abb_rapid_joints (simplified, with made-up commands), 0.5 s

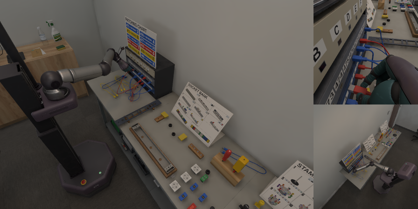R joints -10 101 89 49 38 -104 -16, 699 239 943, 58 -5 -81, -8 -100 0, 2, tips 16 34 124, 16 58 126, 7 45 64, -10 42 57, -21 41 52. Torso joints 805. Base. Camera 112 -1024 1842, 41 58 -70, 83 -56 2
MoveAbsJ [-10.4,101.0,88.7,48.6,37.5,-104.0,-16.0], v10, fine, tool0;
g_MoveTo 2.5;
Set_thumb [16.3,33.7,124.3];
Set_index [16.2,57.8,125.9];
Set_middle [6.8,44.5,64.4];
Set_ring [-9.8,42.3,57.0];
Set_little [-21.4,41.3,51.8];
Set_torso [805.2];
Set_base [0.0,0.0,0.0];

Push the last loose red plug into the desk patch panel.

MoveAbsJ [-10.7,101.1,88.4,48.1,37.2,-103.5,-15.7], v10, fine, tool0;
g_MoveTo 0.0;
Set_thumb [17.3,40.7,122.3];
Set_index [17.2,49.8,123.9];
Set_middle [6.8,44.2,64.7];
Set_ring [-10.1,42.6,56.2];
Set_little [-21.6,41.8,52.3];
Set_base [0.0,0.1,0.0];
